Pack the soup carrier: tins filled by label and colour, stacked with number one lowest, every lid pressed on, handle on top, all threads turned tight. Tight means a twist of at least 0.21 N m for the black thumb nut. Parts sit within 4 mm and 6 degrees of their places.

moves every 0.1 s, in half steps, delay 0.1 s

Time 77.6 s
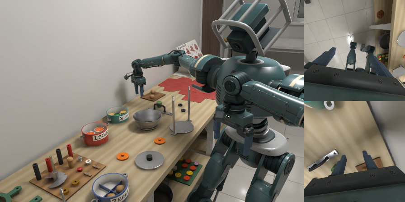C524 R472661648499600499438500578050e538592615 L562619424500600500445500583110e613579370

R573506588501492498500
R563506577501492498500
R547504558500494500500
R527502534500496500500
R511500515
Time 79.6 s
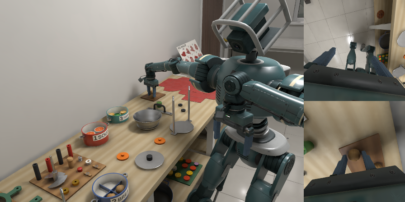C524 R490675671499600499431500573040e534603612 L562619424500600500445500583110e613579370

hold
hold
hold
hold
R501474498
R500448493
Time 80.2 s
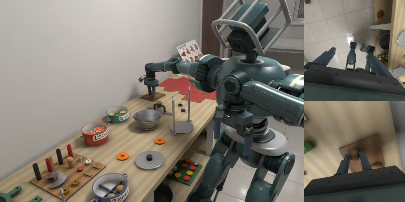C524 R490674671499600499431500573031e535601613 L562619424500600500445500583110e613579370

R495448472
R488462448e562458519
R487468435e558468514
R486474416
R482480394
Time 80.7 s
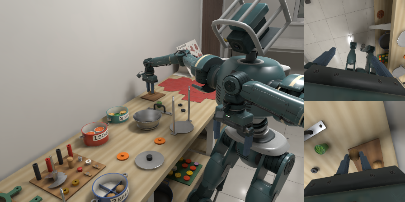C524 R489664662499600499431500573031e547592617 L562619424500600500445500583110e613579370

R478484379
R478484375
R480486376e514488500
R479486377
R479486377
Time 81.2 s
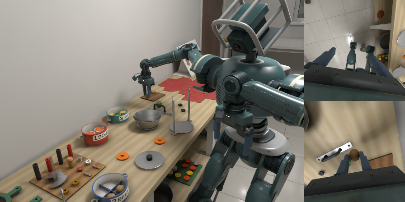C524 R483658631499600500431500573031e556584618 L562619424500600500445500583110e613579370

R479486377
R479484377497502500500
R479484380e466506496
R479484380e457514494
R479484380e444516490
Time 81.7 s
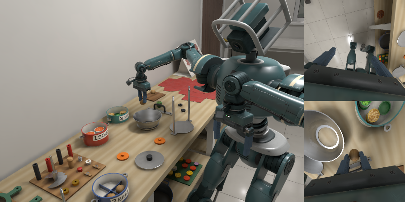C524 R478654599499600499432500573031e550583617 L562619424500600500445500583110e613579370

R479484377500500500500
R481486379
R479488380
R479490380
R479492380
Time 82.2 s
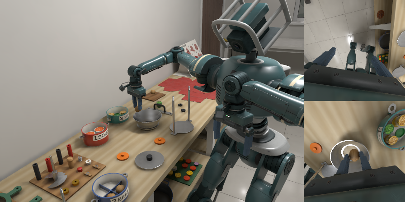C524 R472649563499600500432500573031e527588610 L562619424500600500445500583110e613579370

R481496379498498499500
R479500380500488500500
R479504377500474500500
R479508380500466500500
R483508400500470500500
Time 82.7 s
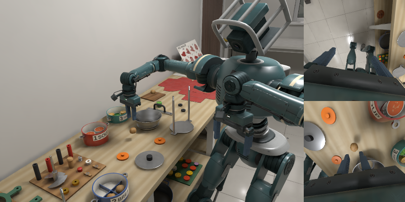C524 R466649530500600500423500564030e504597592 L562619424500600500445500583110e613579370

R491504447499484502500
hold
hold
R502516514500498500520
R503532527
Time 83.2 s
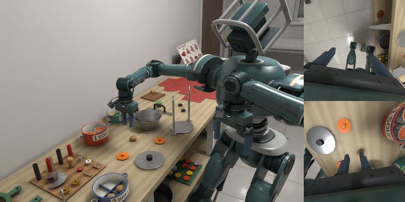C524 R464650520499600499417500555030e500599587 L562619424500600500445500583110e613579370

R506550543500496500500
R507560552
R508554547500496500500
R506538533
R503520517500498500500
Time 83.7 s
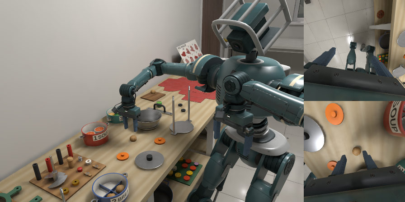C524 R466662530500600500415500553050e506598594 L562619424500600500445500583110e613579370

hold
hold
hold
R500518503
R501536506
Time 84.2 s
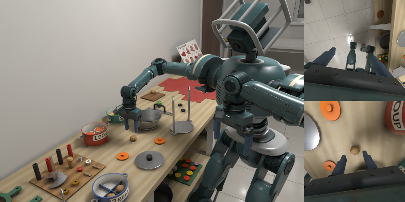C524 R466665533499600499415500552050e507598596 L562619424500600500445500583110e613579370

R501542506
R500538503
R502534501
R500528500
R500516500
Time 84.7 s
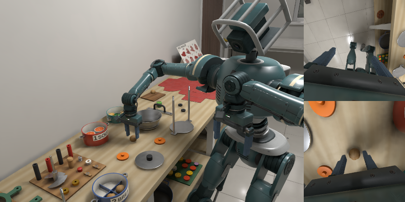C524 R466675534500600500415500552050e506600595 L562619424500600500445500583110e613579370

hold
hold
R500500500500500500480
hold
hold
hold
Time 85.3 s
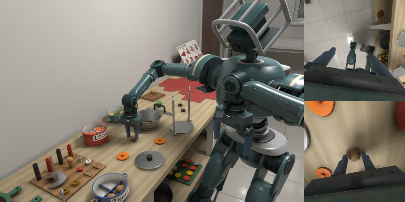C524 R466677533500600500415500552038e506601595 L562619424500600500445500583110e613579370

hold
hold
hold
hold
R500474500
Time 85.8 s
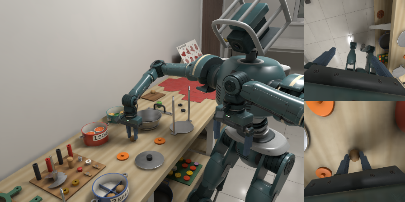C524 R466677533500600500415500552031e506601595 L562619424500600500445500583110e613579370

R499448494
R494436467500496500500
R492442435500492500500
R485462406500490500500
R481484391500488500500e443522418
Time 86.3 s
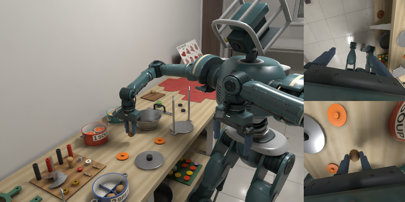C524 R465664524499600499413500549031e504600592 L562619424500600500445500583110e613579370

R481494384500486500500
R481494384500486500500
R483494382500486500500
R481496384500486500500
R481496384499478502500
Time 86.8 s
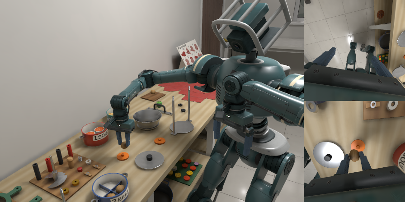C524 R460661493500600500407500537031e489606566 L562619424500600500445500583110e613579370

R481496384499470502500
R483494382499462502500
R481494384499456502500
R480496386499452502500
R482496390500454500500
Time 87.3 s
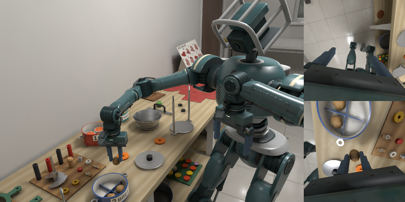C524 R455660462500600500400500505031e485607535 L562619424500600500445500583110e613579370

R486498412500464500500
R488498438499474502500
R492500470499486502500
hold
hold
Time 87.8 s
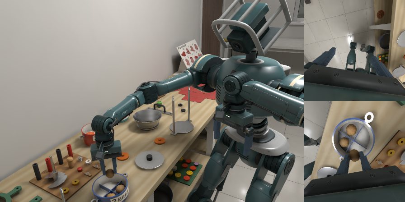C524 R453659444501600500402501480031e491604509 L562619424500600500445500583110e613579370

R499500502499500502500
hold
hold
R495502504500502500500
R493502507500504500500
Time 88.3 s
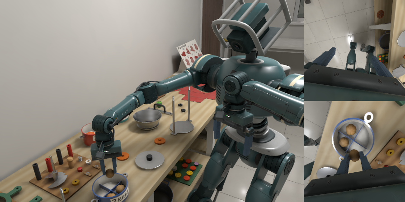C524 R453659445500600499402500480031e491604510 L562619424500600500445500583110e613579370

R494500505
hold
hold
R500500500
R500504500
R501524498
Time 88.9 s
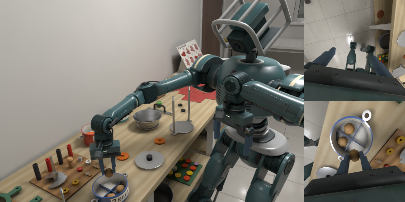C524 R452660446500600499402500482031e491604510 L562619424500600500445500583110e613579370

R502544497
R501550498
R500544500
R500536500
R500528497
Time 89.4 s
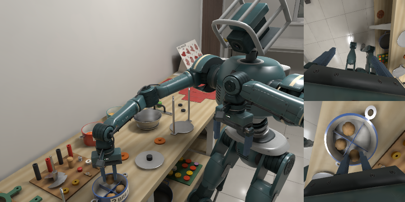C524 R452669445500600500402500482031e493608509 L562619424500600500445500583110e613579370

R500516500
hold
hold
hold
R498500499500500500509
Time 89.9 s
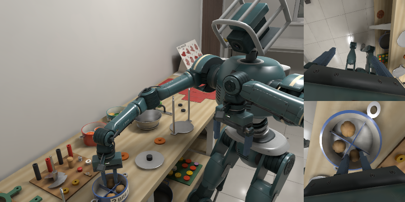C524 R452673445500600499402500482031e493610508 L562619424500600500445500583110e613579370

hold
hold
hold
R500496500
R500476500
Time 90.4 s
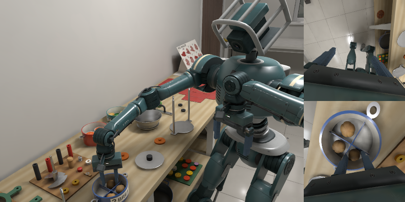C524 R452673445500600499402500482040e493610508 L562619424500600500445500583110e613579370

R502450504
R512430518500502500500
R523428536501502498492
R538456561500504497500
R552490583498506499500
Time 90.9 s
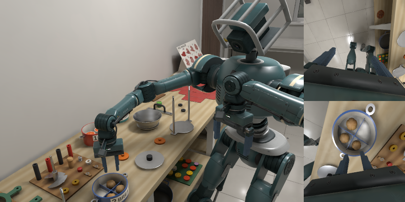C524 R455658450500600499401500483032e489605516 L562619424500600500445500583110e613579370

R558510598500508500500
R562514600501508498500
R562514600502506497500
R562514600501506498500
R562514600501508498500
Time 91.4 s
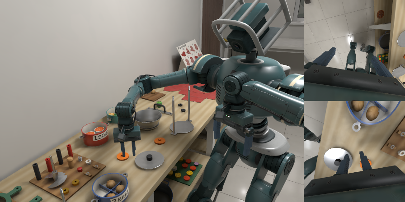C524 R472661478499600499401499490032e486607553 L562619424500600500445500583110e613579370

R562512600500508497500
R560512599500508497500
R562512600501508498500
R560512599501506498500
R560512599501506498500
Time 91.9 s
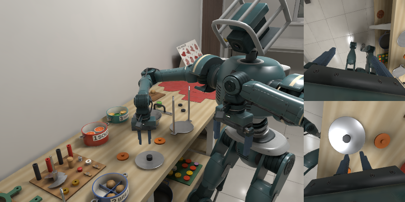C524 R487664502499600499400499496032e493606575 L562619424500600500445500583110e613579370

R558512598501508498500
R558512595501508498500
R548510578
R535506554501504498500
R519504528
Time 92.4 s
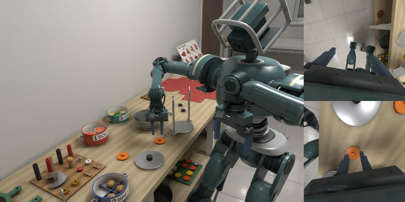C524 R501667526499600499400499502032e510597598 L562619424500600500445500583110e613579370

hold
R499500502
hold
R500502500
R500516500
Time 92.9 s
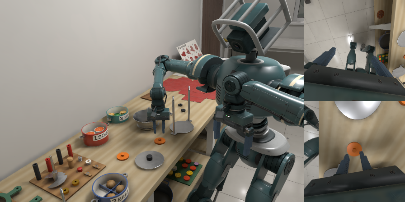C524 R502667528500600500400500503032e513595601 L562619424500600500445500583110e613579370

R500532500
R500538500
R500534500
R500530500
R500526500
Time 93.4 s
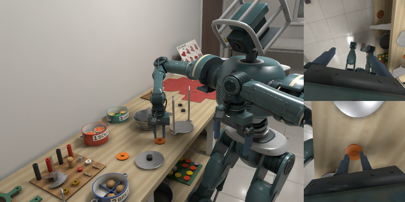C524 R502676528500600500400500503032e511598599 L562619424500600500445500583110e613579370

R500516500500498500500
R500506500
hold
R499500502500500500477
hold
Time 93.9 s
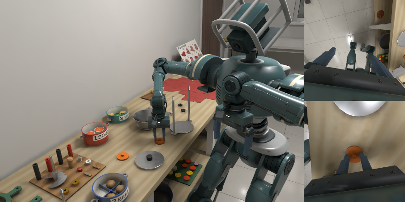C524 R502678528500600500400500502031e511599599 L562619424500600500445500583110e613579370

R500500500
hold
hold
hold
R500500500500500500495
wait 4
R500470500
R494442501
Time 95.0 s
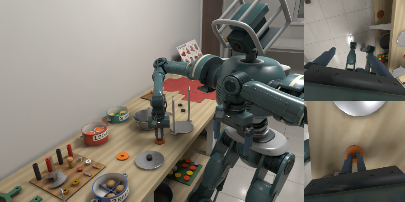C524 R502677528500600500400500502014e511598600 L562619424500600500445500583110e613579370

R463430508
R426434514
R398450519
R383464523
R379472525
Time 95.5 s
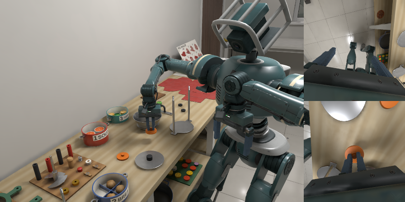C524 R485661531501600500400501502014e512595601 L562619424500600500445500583110e613579370

R377474526
R378478524
R376480523e461508462
R376484523500500503500
R375488522
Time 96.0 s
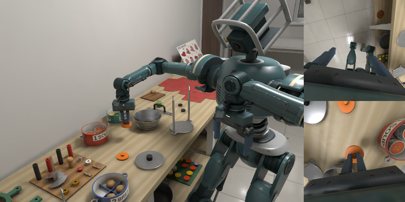C524 R452654538501600499400501502014e503597592 L562619424500600500445500583110e613579370

R376498520
R377502518
R400508513
R428508508
R462506505
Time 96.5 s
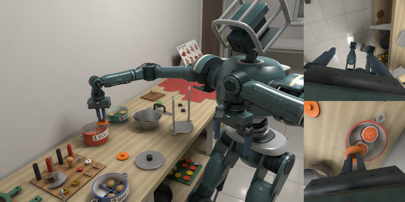C524 R425654542501600498400501502014e493600576 L562619424500600500445500583110e613579370

hold
hold
hold
R503510502509502509500
R505520503516502516500
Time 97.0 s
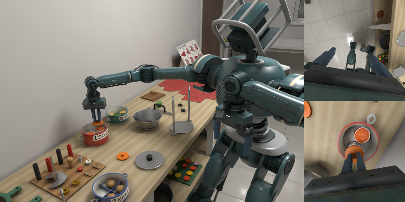C524 R420655543499600499400499502014e491601572 L562619424500600500445500583110e613579370

R508522503514500515500
R504520501507500510500
R503522500504500505500
R502522501
R500522500
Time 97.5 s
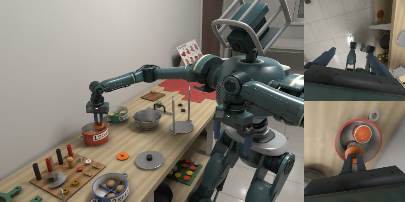C524 R421660544489599509401489502014e493602576 L562619424500600500445500583110e613579370

R500520500
R497512500
R496504502
R495500504
R495500504498500499500
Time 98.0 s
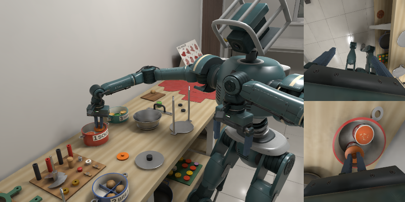C524 R421664544490599509401489502014e493603575 L562619424500600500445500583110e613579370

R495500504495500494500
R496502502491500489500
R499504502489500488500
R499506502491500489500
R500508500495500494500
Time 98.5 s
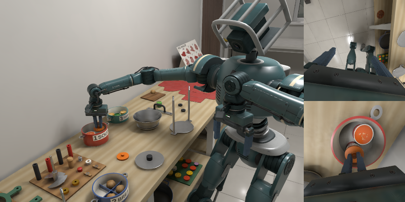C524 R420664545498600502400498503014e491604571 L562619424500600500445500583110e613579370

R498510499
R499514502
R499518502500500500500
R499522502
R499524502
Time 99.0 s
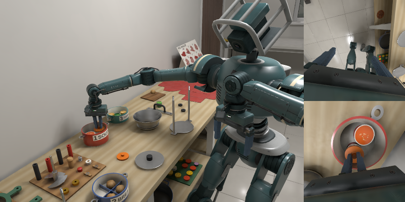C524 R420665544500600499400500503014e491604570 L563619424500600500445500583110e613579370

hold
hold
R499510502
R499500502501500498512
R499498502
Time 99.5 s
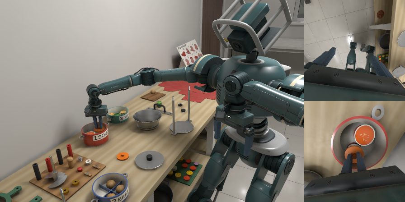C524 R420666544500600499400500503015e491604570 L563619424500600500445500583110e613579370

hold
hold
R500494500
R500472500
R507448505499500502527
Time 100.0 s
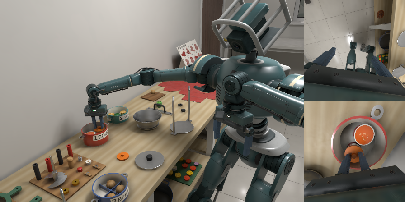C524 R420664544501600500400501503026e491604570 L562619424500600500445500583110e613579370

R528442530
R553454560
R572476582
R582496592
R585504594
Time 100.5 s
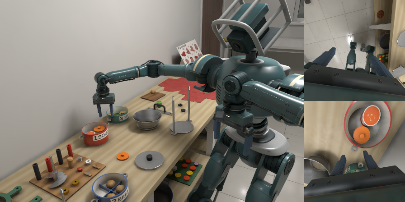C524 R432653558499600499400499503053e499599587 L562619424500600500445500583110e613579370

R585506594
R585506594
R583506593
R583508593e587462550
R583510593e587464540
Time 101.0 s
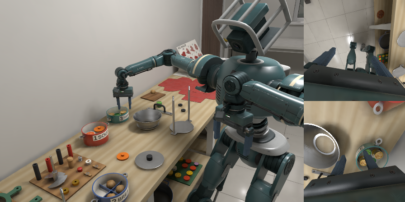C524 R457655585499600500400499502053e528587610 L562619424500600500445500583110e613579370

R582510592e586466531
R583510593e586468524
R582512592e585476518
R582514592e580480512
R581514594e577484508
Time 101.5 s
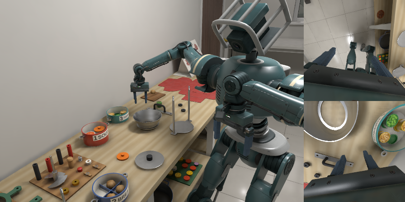C524 R477658608499600499400499503053e547580616 L562619424500600500445500583110e613579370

R582514592e568488504
R582516592e565494502
R577516589e559502500
R564512572
R545508551
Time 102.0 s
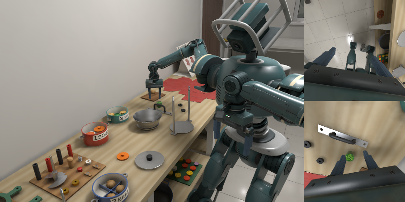C524 R500663634499600499400499503053e568578617 L562619424500600500445500583110e613579370

R523504526
hold
hold
hold
R501520498
R501538498
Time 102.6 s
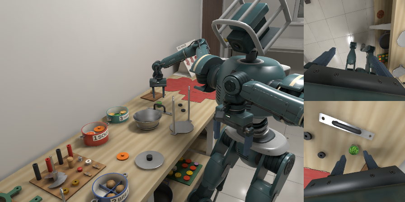C524 R503664637499600499400499503053e569578617 L562619424500600500445500583110e613579370

R501542498
R501536498
R501534498
R500530500
hold
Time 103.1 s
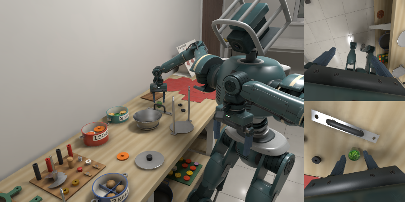C524 R503673637499600499400499503053e567581617 L562619424500600500445500583110e613579370

R500504500
R500500500
R500500500500500500480
hold
hold
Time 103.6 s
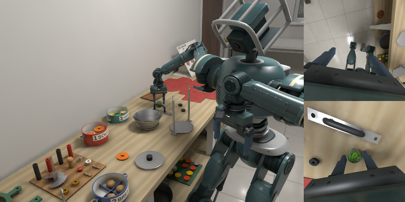C524 R503676637499600499400499503045e566582618 L562619424500600500445500583110e613579370

hold
hold
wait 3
R500474500e511492498
R496446499e517486497
R479426492500498500500
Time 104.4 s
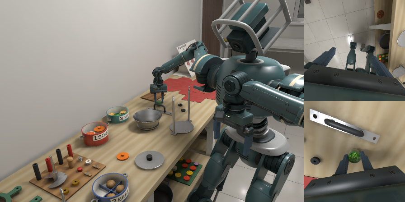C524 R503670637499600499400499503036e568580617 L562619424500600500445500583110e613579370

R452422481500494500500
R421440469500488500500
R401466464500484500500
R391482460501484498500e411520498
R389488456500484500500e407526493
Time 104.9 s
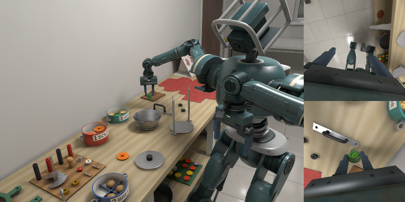C524 R485657630499600499400499493036e558578617 L562619424500600500445500583110e613579370

R390492454500484500500e407528486
R393496454500484500500e407530479
R391500453502486501500
R393504451502486501500
R394508449502486501500
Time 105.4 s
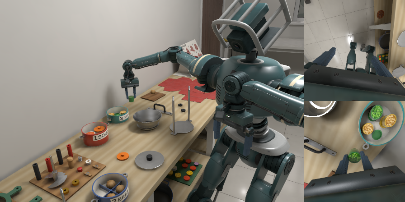C524 R456655617500600500402500479036e533586612 L562619424500600500445500583110e613579370

R400510451502486501500
R420510461500490500500
R444508472499494502500
R469504488500496503500
hold
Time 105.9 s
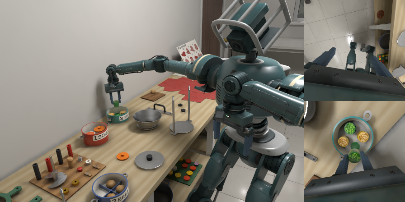C524 R434658607500600499405499470036e509596598 L562619424500600500445500583110e613579370

hold
hold
R503526500
R503552500
R502560501
